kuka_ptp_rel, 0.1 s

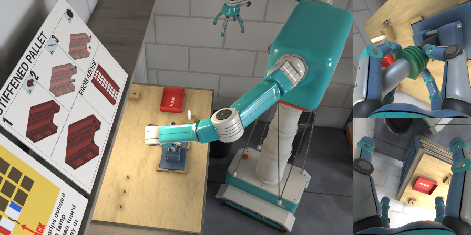R joints 94 34 -62 100 100 -101 -3, 390 -47 360, 0 0 -100, 0 100 0, 126, tips 0 -73 123, 72 0 123, 0 72 123, -72 0 123. L joints 33 85 -58 67 -42 78 109, 374 530 141, -1 -63 -78, -70 56 -45, 41, tips 0 29 122, 30 0 123, 0 -26 122, -25 0 122. Torso joints 529. Base. Camera -128 1388 1388, 33 -58 -74, -87 -49 0

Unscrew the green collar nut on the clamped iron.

R: PTP_REL {A1 0.02, A2 -0.06, A3 -0.02, A4 -0.09, A5 -0.01, A6 -0.01, A7 -0.02}
L: PTP_REL {A1 -4.01, A2 3.42, A3 0.57, A4 5.30, A5 4.63, A6 -8.63, A7 4.08}
L: GRIP(26.9)
